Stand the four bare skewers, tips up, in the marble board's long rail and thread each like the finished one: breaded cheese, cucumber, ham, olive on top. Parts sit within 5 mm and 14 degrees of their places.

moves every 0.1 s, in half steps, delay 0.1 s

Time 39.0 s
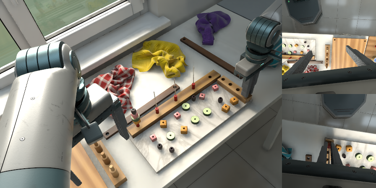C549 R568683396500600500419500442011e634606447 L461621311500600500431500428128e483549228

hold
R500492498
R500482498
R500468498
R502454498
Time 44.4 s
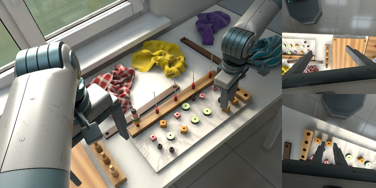C549 R548681385500600500432500426031e609604443 L460621311500600500431500428128e483549228

R502512500
R502526500500498500500
R502540500
R502540500500498500497
R502532500
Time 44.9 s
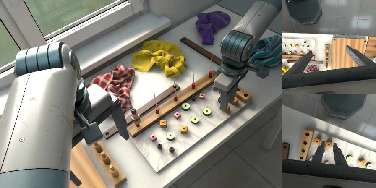C549 R548685385500600500433500426031e609607443 L460621311500600500431500428128e483549228

R502520500500500502497
hold
hold
hold
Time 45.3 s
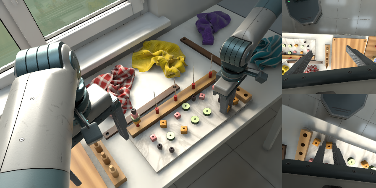C549 R548689385500600500433500426025e609610443 L460621311500600500431500428128e483549228

R502500498500500500497
hold
R502500498500500500497
hold
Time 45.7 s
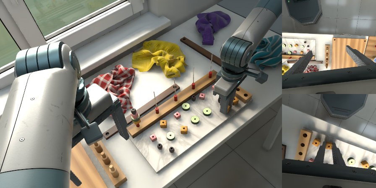C549 R548689385500600500433500426023e609610443 L460621311500600500431500428128e483549228

R502496500
R502486500
R502468500
R499440508502504500500
R497414520502506500500e517446496
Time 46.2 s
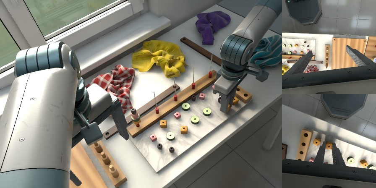C549 R548687385500600500433500426023e609609443 L460621311500600500431500428128e483549228

R492398543500510500500e531440498
R487394565500512500500e538444499
R483398584500514500500e544454502
R479406596500516500500e540462501
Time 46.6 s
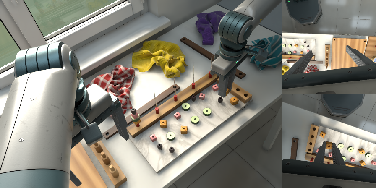C549 R546670393500600500429500430023e614600443 L460621310500600500431500428128e483549228

R478412604500516500500
R478416608500516500500
R480424606500514500500
R481432598502514500500
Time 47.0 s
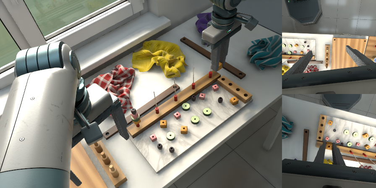C549 R542656410500600500423500437023e620594443 L460621311500600500431500428128e483549228

R485448579502510500500
R489464555502508500500
R494480531
hold
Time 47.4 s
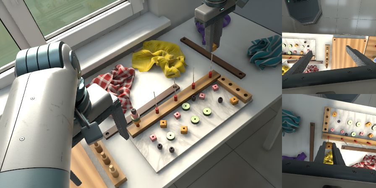C549 R539648423500600499419500441023e622591443 L461621311500600500431500428128e483549228

R501496504
hold
hold
R505510495
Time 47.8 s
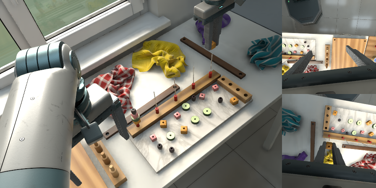C549 R539647424500600500419500442023e621591443 L461621311500600500431500428128e483549228

R507522491
R507534491e503514504
R507540495e503516504
R504548497
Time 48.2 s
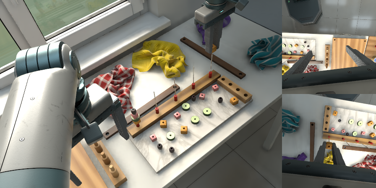C549 R540651423500600500419500442023e622592443 L461621311500600500431500428128e483549228

R504558499
R502574498
R502588498
R500592500
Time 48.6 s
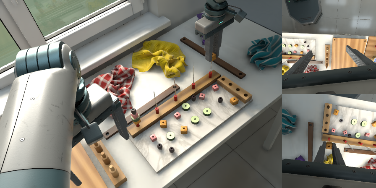C549 R540661423500600500419500442023e622597444 L461621311500600500431500428128e483549228

R502586498
R502566498e499532506
R502544498
R502522498
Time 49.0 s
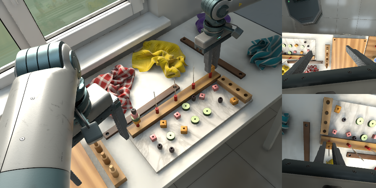C549 R540676423500600500419500442023e622605446 L461621311500600500431500428128e483549228

R502510498500500500516
hold
hold
hold
hold
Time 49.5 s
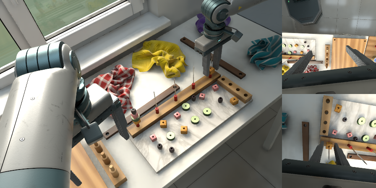C549 R540677423500600500419500442039e622606446 L461621311500600500431500428128e483549228

hold
R507494491
R517488478
R531480452
R538474426
R529478401
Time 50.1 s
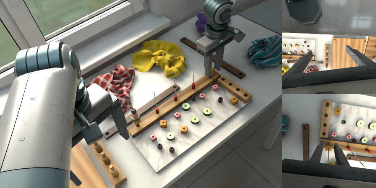C549 R542676420500600500419500442039e623605446 L460621311500600500431500428128e483549228

R511488384e457480488
R482506377500500500500e424488482
R457520381e397494472
R441532395
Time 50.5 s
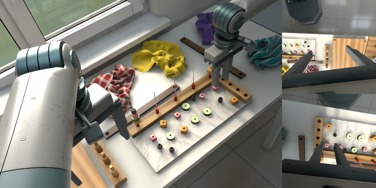C549 R545674402500600501419500442039e618602444 L461621311500600500431500428128e483549228

R435534411
R446530436
R459522458
R479512479
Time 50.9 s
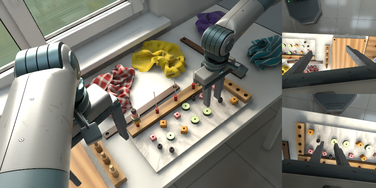C549 R534679386500600501419501442039e600603439 L460621311500600500431500428128e483549228

hold
hold
hold
R502514498
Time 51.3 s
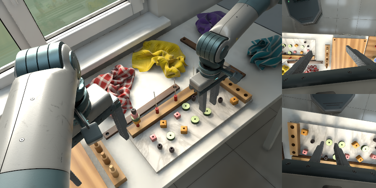C549 R531681384500600500419500442039e596604437 L460621311500600500431500428128e483549228

R501530496
R502542498
R502544498500498502497
R502534500
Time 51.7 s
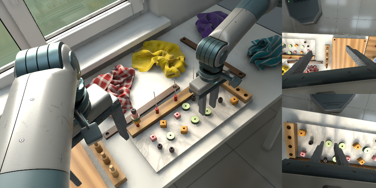C549 R531686383500600500419500442039e595607438 L460621310500600500431500428128e483549228

R502520500
R502508500500500500497
hold
R502500500500500500497
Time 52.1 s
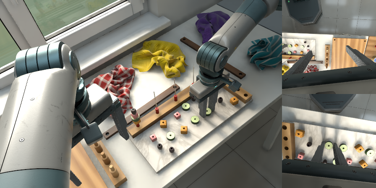C549 R531690383500600500419500441033e595610438 L460621310500600500431500428128e483549228

hold
R502500500500500500497
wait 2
R502496498
R502484498
R504468503500500500497e504474499
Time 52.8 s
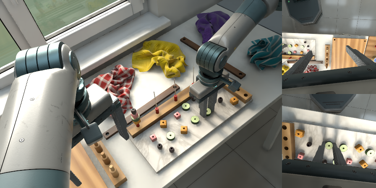C549 R531690383500600500419500441028e595610438 L460621310500600500431500428128e483549228

R504438513
R508414529
R513398554
R518394577
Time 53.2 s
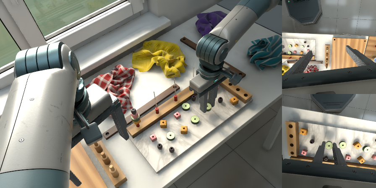C549 R531682385500600500419500441027e597604438 L460621310500600500431500428128e483549228

R520398593
R521400602
R522404606
R522408606e561464508
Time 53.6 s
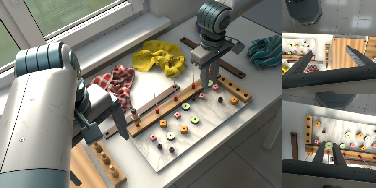C549 R534665399500600500419500441027e608597441 L461621311500600500431500428128e483549228

R522418606
R521428600
R518452579
R513474556
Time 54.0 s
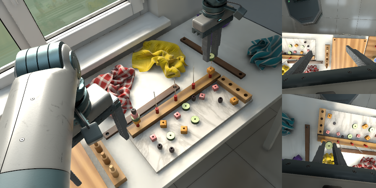C549 R537651417500600500419500441027e618592442 L461621311500600500431500428128e483549228

R508492531
R504498515
hold
hold
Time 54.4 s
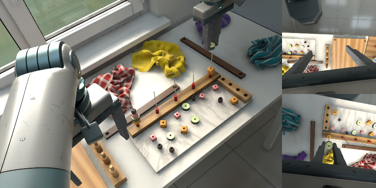C549 R539648424500600500419500441027e621592443 L461621311500600500431500428128e483549228

hold
R507510493
R512522487
R512534487
R507540491
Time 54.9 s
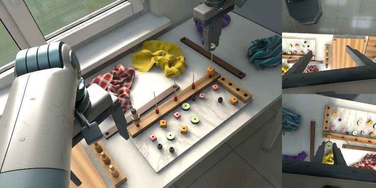C549 R539649424500600500419500441027e622592443 L461621311500600500431500428128e483549228

R504552497
R502566498
R502582498e503542510
R502588498e497540508
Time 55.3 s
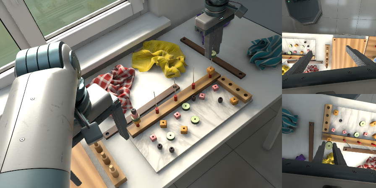C549 R540658423500600500419500441027e622597444 L461621311500600500431500428128e483549228

R502576498
R502554498
R502530498
R500512500500500502512
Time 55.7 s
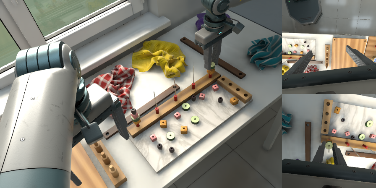C549 R540671423500600500419500441027e622603445 L460621311500600500431500428128e483549228

hold
R502500500
hold
hold
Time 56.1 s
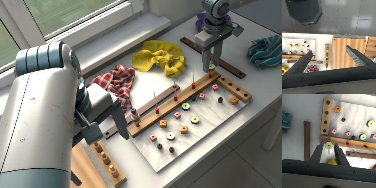C549 R540673423500600500419500441039e622604446 L461621311500600500431500428128e483549228

R502498498
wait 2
R505488495
R510474489
R517450478502502500500
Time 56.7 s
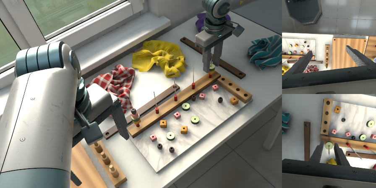C549 R540672423500600500419500441039e622604446 L460621311500600500431500428128e483549228

R522430469502506500500
R526418459506510503500
R526420453508514503500
R518454454507516505500
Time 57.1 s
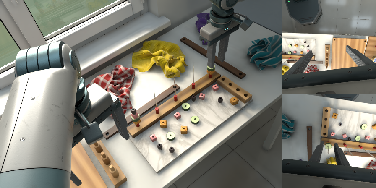C549 R543661417499600502417500444039e624598445 L461621311500600500431500428128e483549228

R510500457508516503500e489482494
R498552467509518505500
R493588479509520505497
R493604489509520505500
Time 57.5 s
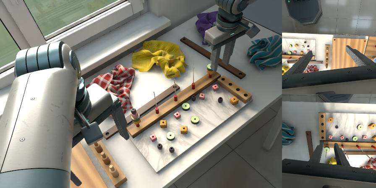C549 R545662411496600508412501453039e623594444 L461621311500600500431500428128e483549228

R497602496509520505497
R498580498509516505500
R500556498505512505497
R500530498
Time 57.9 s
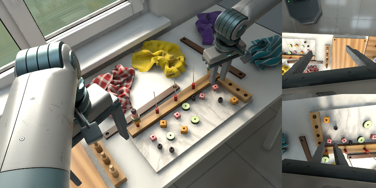C549 R543678410495599514407500463030e619602445 L460621311500600500431500428128e483549228

R502514498502502502497
hold
hold
R502498500500500500500
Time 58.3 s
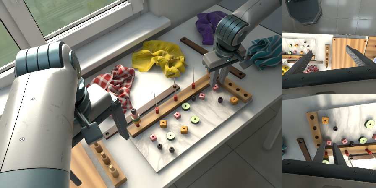C549 R543681410494599515407500464027e619604445 L461621311500600500431500428128e483549228

hold
R502506498e498498500
R503520496500500500497
R503534494
R503542494
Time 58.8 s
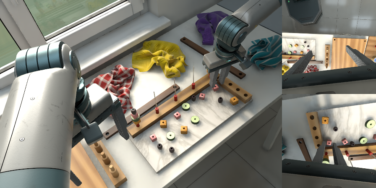C549 R544682410494599515407500464024e619604445 L461621311500600500431500428128e483549228

R504538497500500500497
R502526498
R502514500
hold
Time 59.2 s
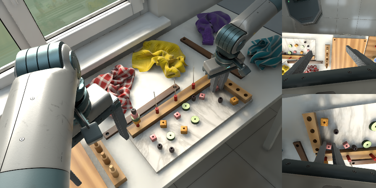C549 R544688409494599515407500464021e618608445 L460621311500600500431500428128e483549228

hold
hold
R502498498500500500497
hold
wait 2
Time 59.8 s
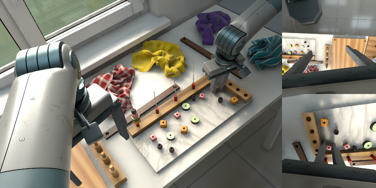C549 R544689409495599515407500464021e618609445 L461621311500600500431500428128e483549228

hold
R502498500500500500497
hold
hold
R502492500
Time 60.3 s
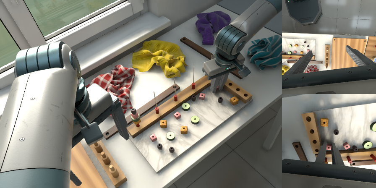C549 R544689409495599515407500464018e618608445 L460621311500600500431500428128e483549228

R502480498
R500458500500498500500
R500430500500494500500
R500402502500488500500
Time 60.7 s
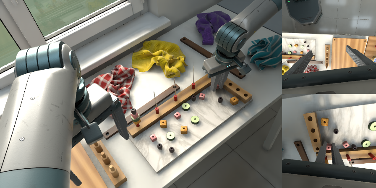C549 R544685409495599515407500464018e618607445 L460621311500600500431500428128e483549228

R501384506500482500500e521436493
R498372514500478500500e525432491
R497370524500476500500e526436489
R493378535500476500500e523450491
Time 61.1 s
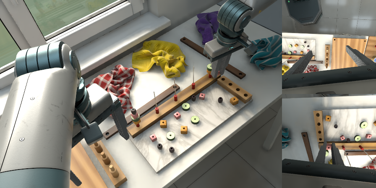C549 R543666411493599514411500454018e621597444 L461621311500600500431500428128e483549228

R492392547500478500500e521462493
R489416551500482500500e515474494
R492444545500486500500e510486497
R496470532
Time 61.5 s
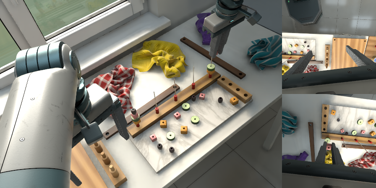C549 R541649418491599513417500444018e625590443 L461621311500600500431500428128e483549228

R498486518
hold
R502498502
hold
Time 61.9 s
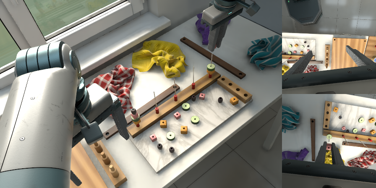C549 R541647422491599512419500442018e626589443 L461621311500600500431500428128e483549228

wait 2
R503510496
R503522496
R503534496
R502542498
